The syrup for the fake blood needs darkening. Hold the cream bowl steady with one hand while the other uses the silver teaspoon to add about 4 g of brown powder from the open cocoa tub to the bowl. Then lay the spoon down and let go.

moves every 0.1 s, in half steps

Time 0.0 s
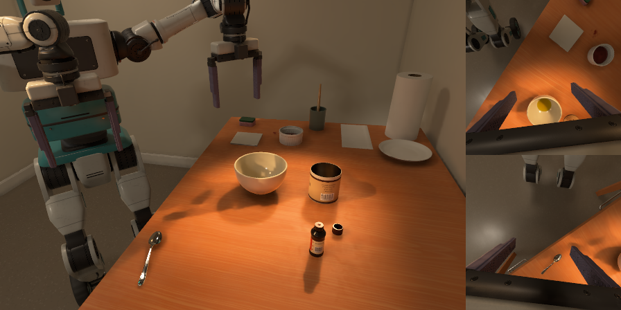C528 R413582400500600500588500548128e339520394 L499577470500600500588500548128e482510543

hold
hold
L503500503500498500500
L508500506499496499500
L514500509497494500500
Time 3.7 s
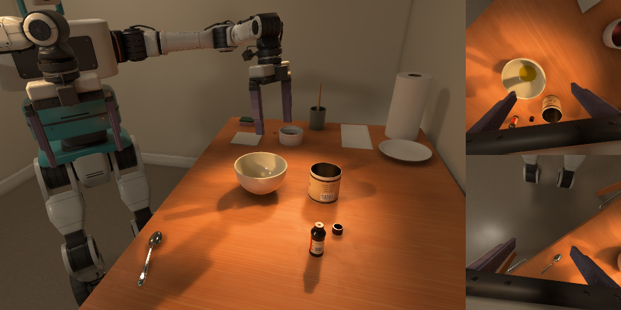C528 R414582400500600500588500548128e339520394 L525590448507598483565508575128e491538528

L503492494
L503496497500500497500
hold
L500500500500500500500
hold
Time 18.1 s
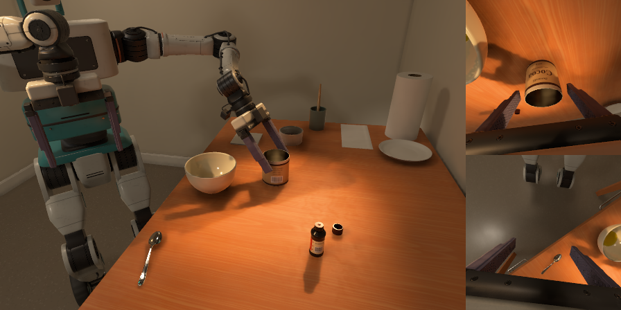C528 R414582400500600500588500548128e339520394 L527615445549582470552500585109e489546539

R503500503500502500460 L497420497501498501500e501478507
R514504514503512494460 L487424490497496506500e503476494
R529508527504524487460 L475436477493490513460e504484485
R542510537507534482460 L451462455487482524460e508496462
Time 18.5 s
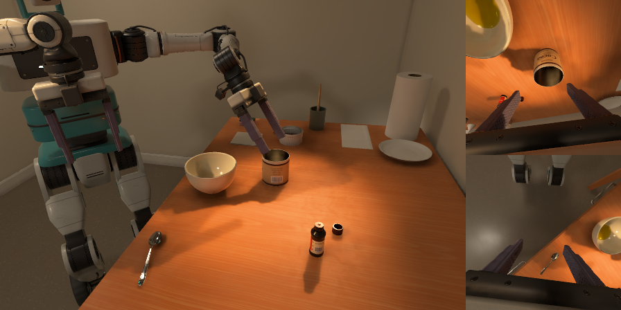C528 R418583404506600502593493536088e339521394 L523600441545584469546508588109e489541538

R550512546512540480460 L429484432482474534460e509504444
R554514550513542479460 L415496421480468539460
R556512552516544479460 L409500418480464542460
R554512553519544479460 L408500416482464545460
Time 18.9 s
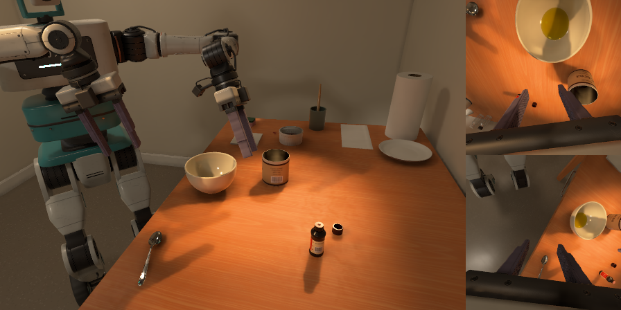C528 R430586415523597508597476503055e341524394 L504599424527590465517531593064e491543524

R554512550520544481468 L409500415485464545460
R554512550522544479500 L411500416487464544460
R556510552523542481500 L409500418488464545469e490510429
R554510550526540481500 L408498416489464546500e487506432
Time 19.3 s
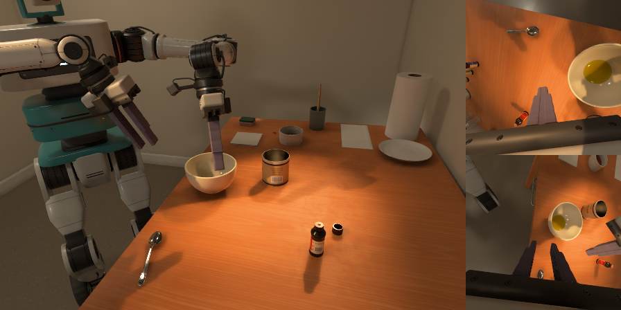C528 R442588427540591513588465467033e343528395 L484599405505592461478539590000e490546508

R554510550527540482500 L409496415492464547500
R553512552529540484500 L409496418496464545500
R554510550531538484500 L409498418498464547500
R553510552534536484500 L411500419499464545500
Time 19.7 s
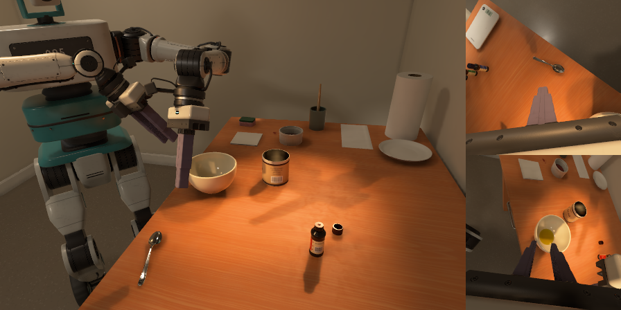C528 R454591438556581518569467435033e347534396 L464598387484589458443526577000e484549491

R551508550534536484500 L415502421501466544500
R551510550536534485500 L423510429502472540500
R552512548534532486500 L437522441502476534500e467520454
R546518542533528488500 L454540455502482525500e474522470
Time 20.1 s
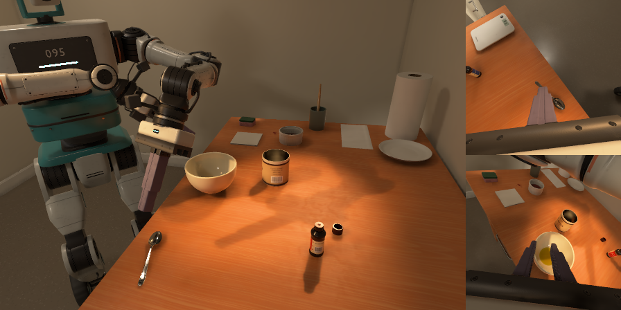C528 R465593449569569522547481414033e352542399 L448601372468583455423505564000e476554478

R539526537528524489500 L469556471503488517500
R529538527523518492500 L483568486500494508500
R521542519517512495500 L494568494
R510540507 L500556500
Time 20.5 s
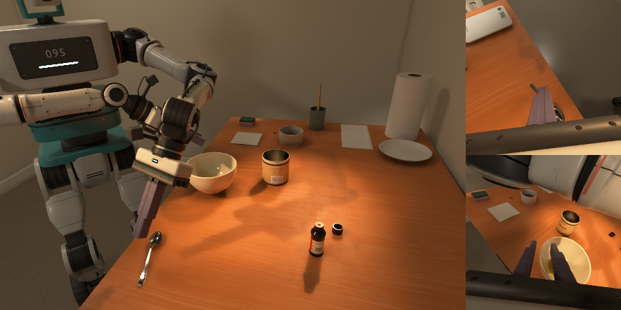C528 R471602455575562524536493407033e354554403 L445616369465582454420500561000e472561475

R503532503 L500538500500500500500
R499518501 L500518500
hold
hold
hold
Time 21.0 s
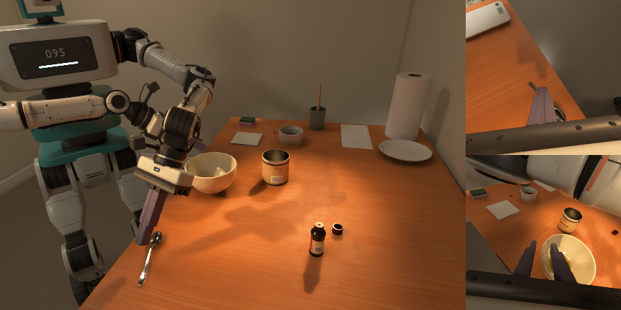C528 R471605455575562524536493407033e354557404 L445619369465582454420500561000e471563475

L492508489
L481518477
L471526470
L472530468
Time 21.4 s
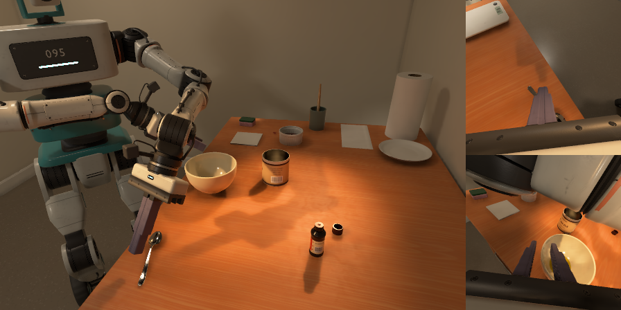C528 R471605455575562524536493407033e354557404 L441623365465582454421500561000e467564471

L482532478
L493532490
L503524497
L510514499
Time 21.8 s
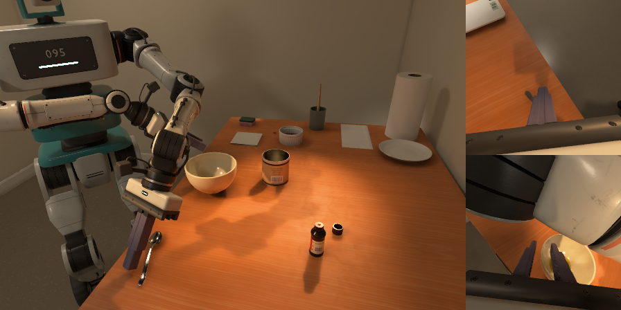C528 R471605455575562524536493407033e354557403 L439629362465582454421500561000e462567467

L521506499
L533502499
L541498499
L547500502501502499500
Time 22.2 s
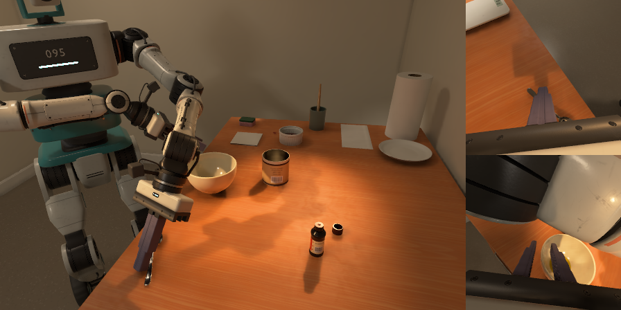C528 R471605455575562524536493407033e354557404 L445630362465582454421500561000e462566467

L547500505
L545500509501502499500
L545500515501504499500
L542500518501504499500
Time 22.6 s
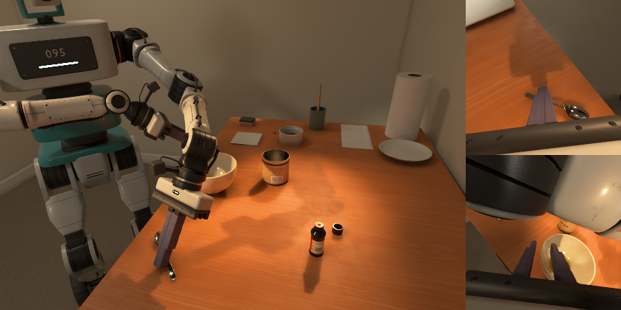C528 R471605455575562524536493407033e354557404 L456630364464582456422500563000e462565466

L541500522501506499500
L539502526503506497500
L536502529503506497500e515490513
L532500533503508497500e520490514
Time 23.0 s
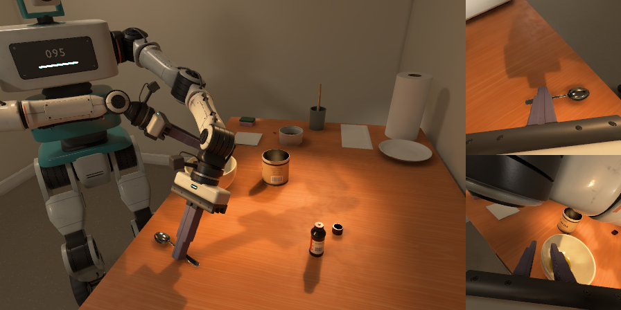C528 R471605455575562524536493407033e354557404 L464630369464584459425500566000e464563468

L529500536503510497500
L523500539503512497500
L521502541504512496500
L518502544504514496500
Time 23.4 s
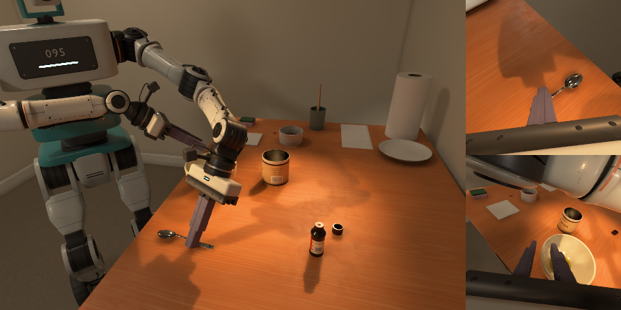C528 R471605455575562524536493407033e354557404 L470630378463585464431500572000e469563472

L513502545504516496500
L508500545504516496500
L502502548506516494500
L499502548506516494500
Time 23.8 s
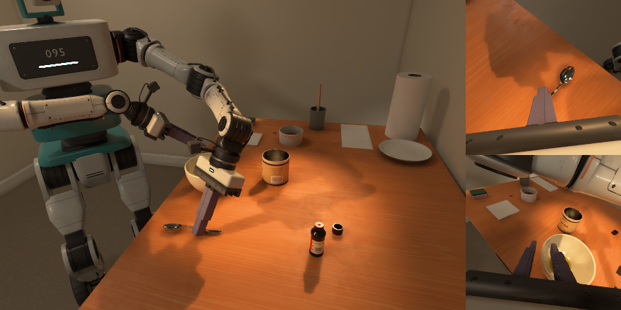C528 R471605455575562524536493407033e354557404 L472630388462588471440500580000e474563479

L495502544504516496500
L492500538504516496500
L491500534503514494500
L492498530501512496500
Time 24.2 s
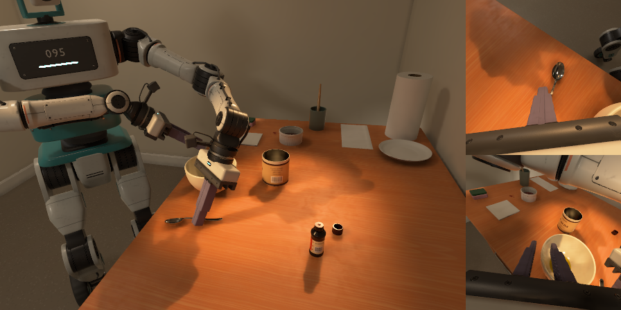C528 R471605455575562524536493407033e354557404 L470630397463590478449501586000e477563485

L494490520501508499500
L500480508503504500536
L510480510e508484506
L518488519
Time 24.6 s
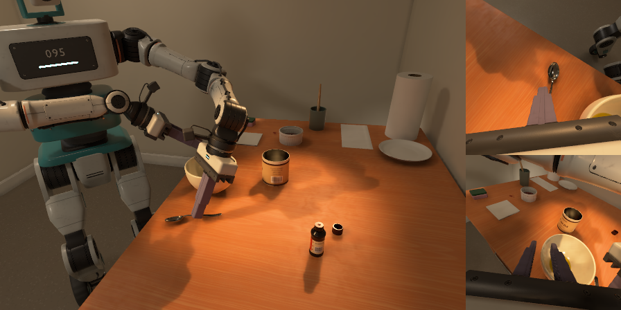C528 R471605455575562524536493407033e354557404 L470627400463591480453500588000e479561487

L522496523
L518502522
L513504513
hold
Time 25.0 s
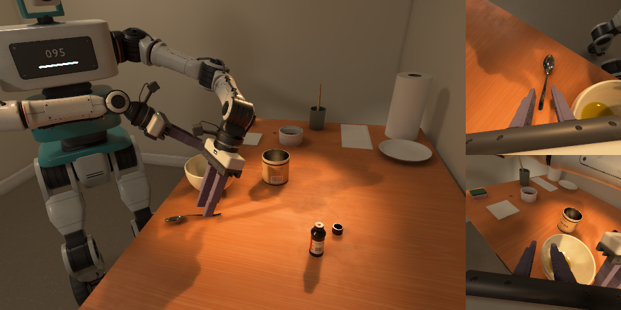C528 R471605455575562524536493407033e354557403 L474627404463591480453500588036e481561490

L500500500
hold
L500500500500502500490
L500504500499512499500
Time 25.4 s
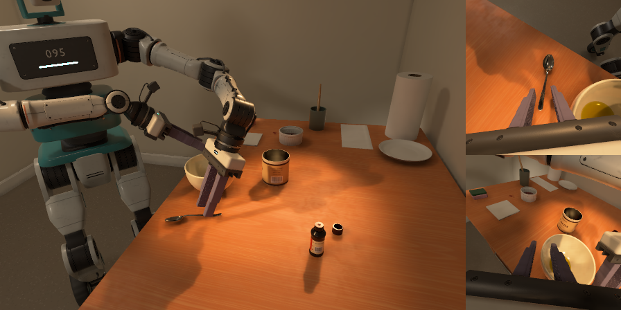C528 R471605455575562524536493407033e354557404 L475627405462591481455500589036e481561490

L501506499499522499500
L503508500500528500500
L501508501500528500500
L501508501500526500500
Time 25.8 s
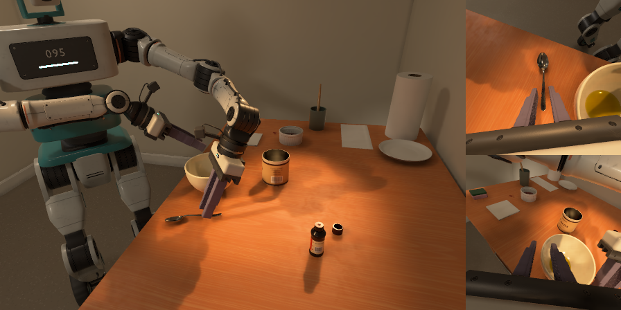C528 R471605455575562524536493407033e354557404 L475629405459590488474501596026e478561484

L503508500500524500500
L501508499500516500500
L500510500
L500510500
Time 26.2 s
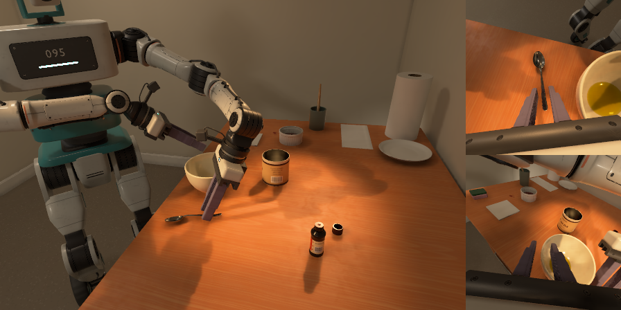C528 R471605455575562524536493407033e354557404 L475631405458590492483500599026e475561479

L500510500
L500508500
L500512500
L500502500
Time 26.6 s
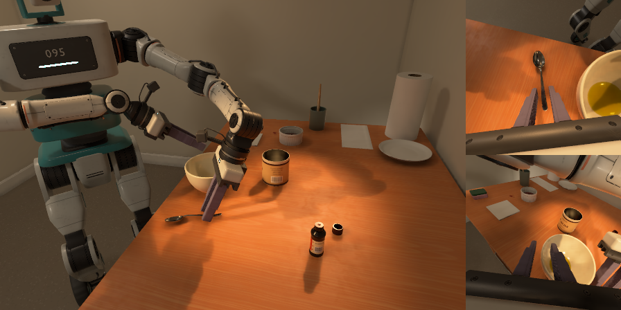C528 R471605455575562524536493407033e354557404 L475631405458590492483500599026e474561478

hold
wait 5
L500500500
L500500500500500500474
hold
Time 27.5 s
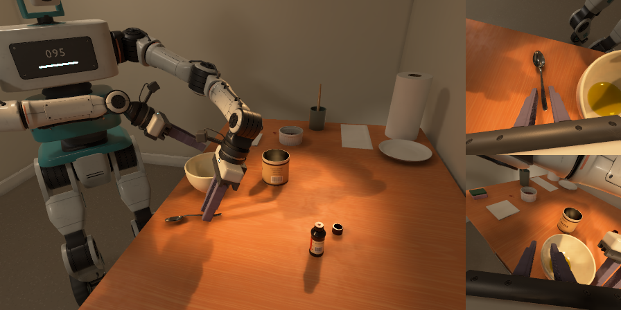C528 R471605455575562524536493407033e354557404 L475631405458590492483500599026e475561479

hold
hold
hold
hold
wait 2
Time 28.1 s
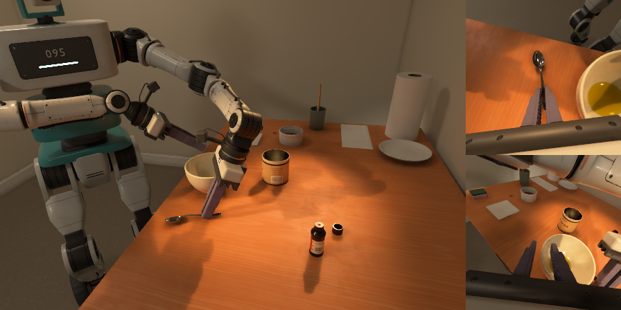C528 R471605455575562524536493407033e354557404 L475631405458590492483500599009e475561479

R501500499502500490500 L500484500
R500502497505498479500 L500464500
R499504496506496472500 L500442500
R501506496506496466500 L500424500
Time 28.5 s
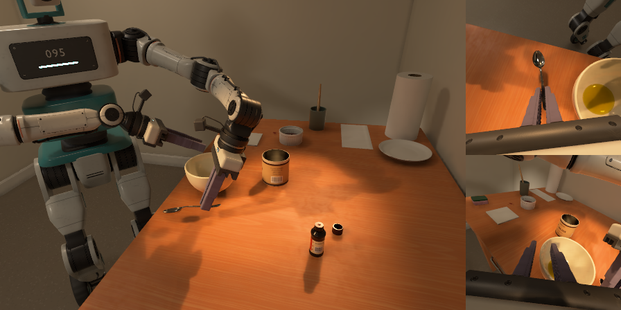C528 R471605454584548527536490407033e349565402 L475622405458591492483501599009e476558480

R504514499505498473500 L506412500501504499500
R507520502503500483500 L511412500503510494500
R511524503 L524424502504520487500
R514526503500500497500 L535438502506532480500
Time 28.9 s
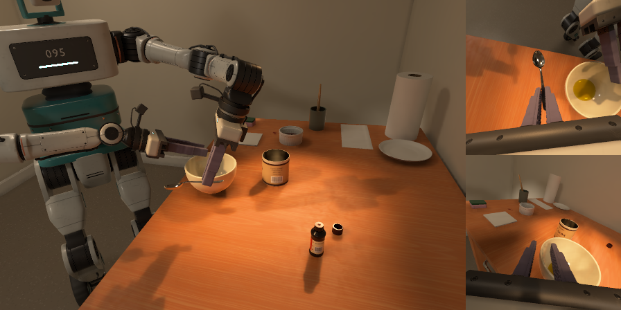C528 R473610454588537529535488407033e345576406 L479604405464593499494499600009e476549477

R511524503 L544450502505542473500
R508518503500500500473 L548460504505550468500
R504510501 L549466502502552465500
Re503502503 L548468501498554463500e511470511
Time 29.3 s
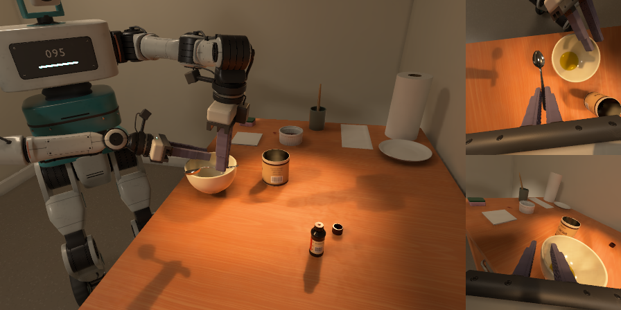C528 R475613455588537529535488407030e346578408 L490595405490599509531494595009e471539469

L548470501492554463500
L545472501486554466500
L541472505484554469500
L538472513479554470500
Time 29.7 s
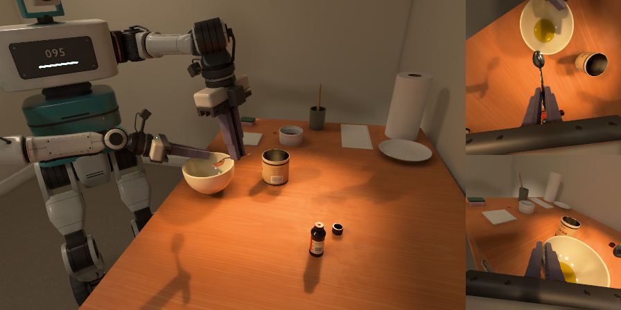C528 R475613455588537529535488407008e346578408 L499588406519598497565490575009e479536480

L534472523476554473500
L529474533474554476500
L529476541472552480500e540508639
L529478550471552484500
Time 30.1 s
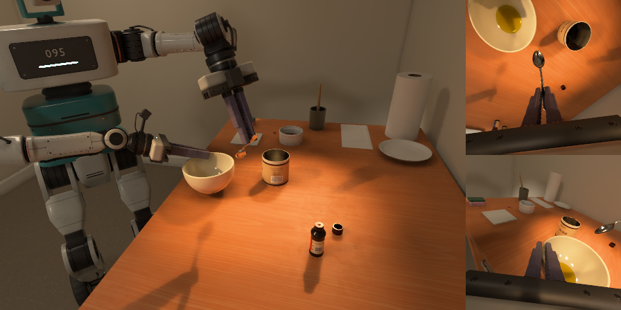C528 R475613455588537529535488407008e346578408 L507583414529590466588489546009e490537506

L532480556469550488500
L534484559468548492500
L536486560469544497500
L537488559470542498500
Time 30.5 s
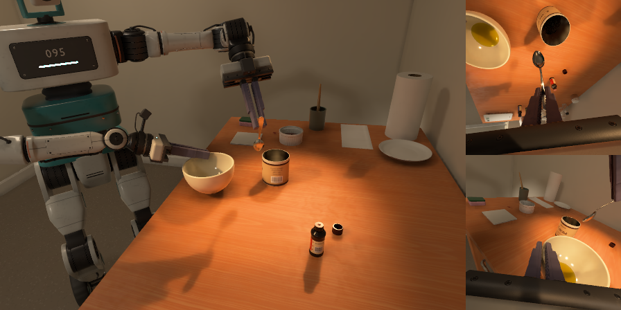C528 R475613455588537529535488407008e346578408 L514579427516577438598491515009e489540539

L540492553473538501500
L539500546477532502500
L529508533483522503500
L518512522489514500500
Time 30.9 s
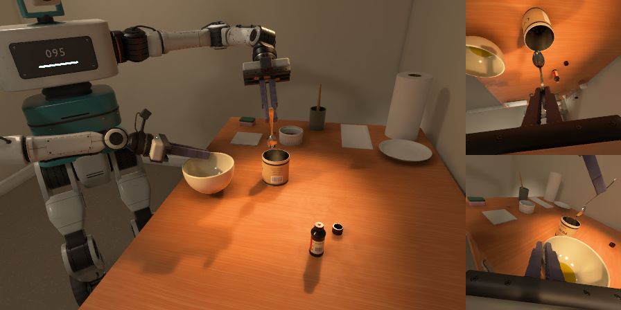C528 R475613455588538529535488407008e346578408 L521580436501566425600493495009e484539552

L507510510496508499500
L501504504
hold
L500500500
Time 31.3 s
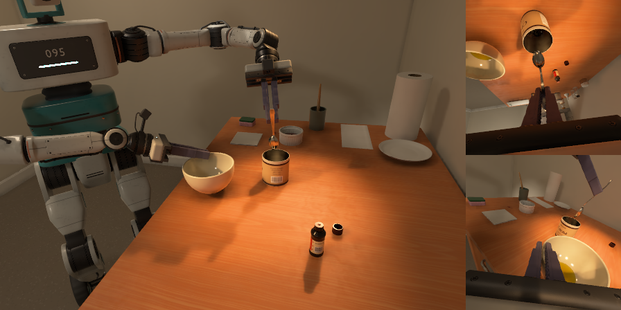C528 R475613455588538529535488407008e346578408 L522581437500565424599492493009e484539553

L499502499
L496514499499500499500
L492530500496502499500
L489544500494502497500
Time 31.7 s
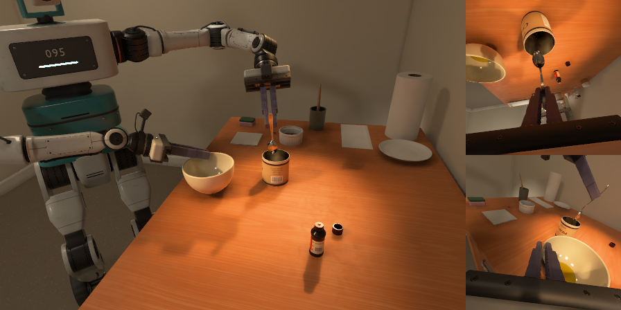C528 R475613455588538529535488407008e346578408 L521585437500563423599491493009e484539554

L490556498496502499500
L493564498494500500500
L497568500
L499562501497500500500
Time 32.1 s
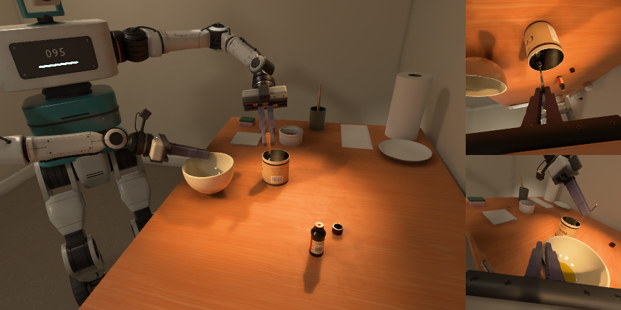C528 R475613455588538529535488407008e346578408 L519599437500561421599491493009e484540554

L500550500
L500534500
L500520500503500500500
L497514500511500497500
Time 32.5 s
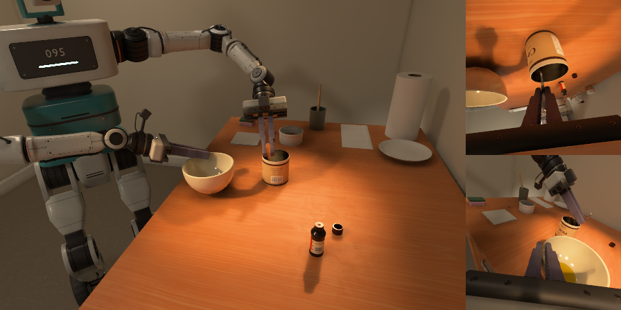C528 R475613455588537529535488407008e346578408 L519606437500562421599491492009e484541553

L499510499520500495500
L501508499523500492500
L504508501520500492500
L506506506513500496500
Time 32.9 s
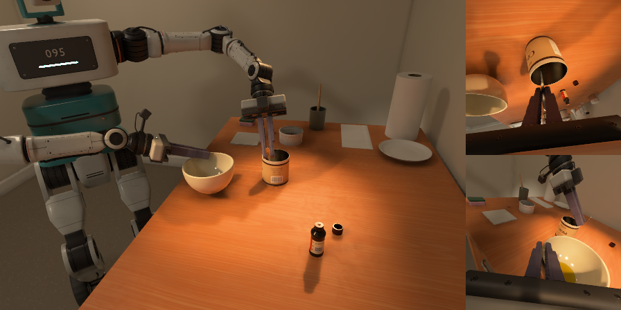C528 R475613455588538529535488407008e346578408 L520608437503573432599487490009e486542549

L507504510509500497500
L507504510510500496500
L504506507513500496500
L506506506514500495500
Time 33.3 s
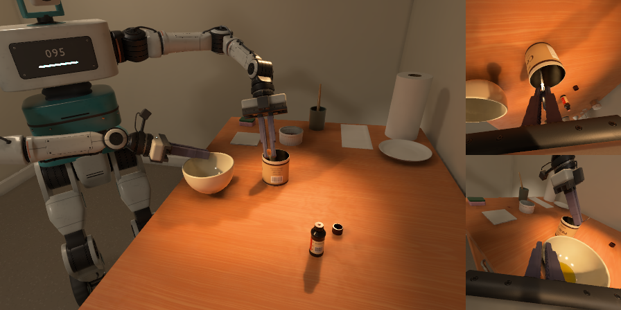C528 R475613455588537529535488407008e346578408 L521609439505578438598485489009e486542548

L507506507514500495500
L506506506510500496500
L501502501509500497500
L496498493514500495500
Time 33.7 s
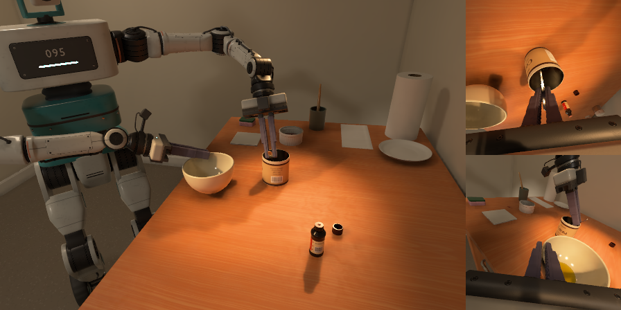C528 R475613455588538529535488407008e346578408 L522610440508583445598483488009e487543546

L493494484524500491500e515498455
L493494479531500489500
L495496477533500488500
L493498479533500488500
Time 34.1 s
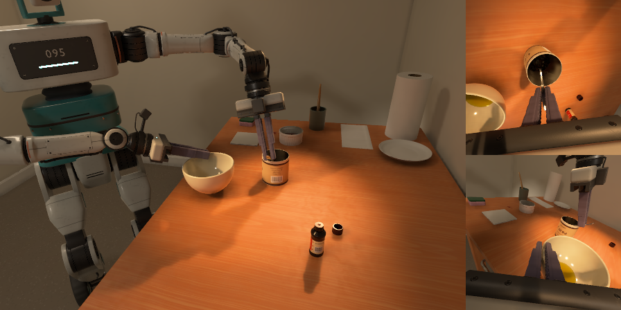C528 R475613455588538529535488407008e346578408 L520609435515593466596478483009e490542533

L493498479536500488500
L493500482536498488500
L495502483534498486500
L496502487534500486500
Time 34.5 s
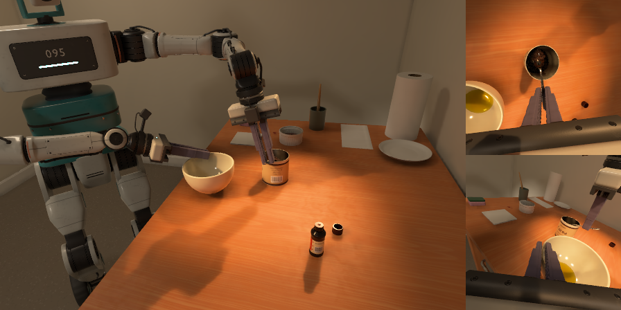C528 R475613455588538529535488407008e346578408 L519609431524597491594474477009e491542514

L495500489536500488500
L496500490536500488500
L497498491534500486500
L500494492531500489500
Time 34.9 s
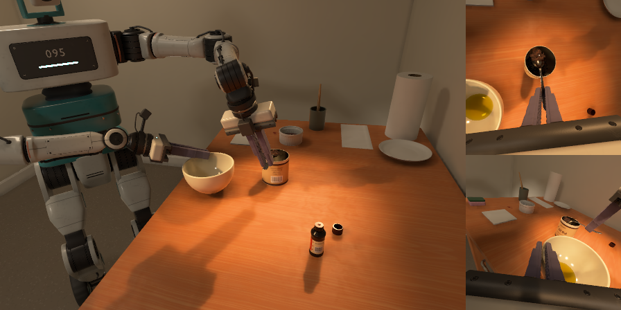C528 R475613455588538529535488407008e346578408 L518608429533593517592473470009e486541494

L502490490528500489500
L502488490523502492500
L500488492516502493500
hold
